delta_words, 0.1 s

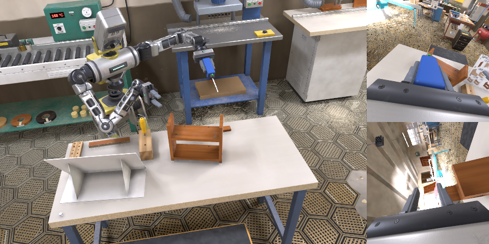R -184 852 1275, 60 0 -80, -1 100 0, 44. L 87 788 1464, 24 41 -88, -96 0 -27, 42. Base. Camera 1194, -4 62 79, 100 7 0

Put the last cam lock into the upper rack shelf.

R left 6 down 2 near 10 cw 1 tipright 3 close 15 L up 1 tipaway 0 close 10 B500500500
